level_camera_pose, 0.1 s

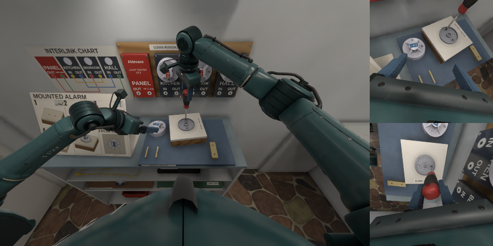R 10 290 460, -2 99 16, -44 -15 89, 32. L -159 356 351, 42 71 57, 81 -2 -58, 105. Base. Head -1 45. Camera 1350, 0 71 71, 100 0 0
R502572365498599516456485589032 L460589338542571557581498442105 B500500500 E500500

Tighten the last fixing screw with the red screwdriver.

R502573365497599516504484599000
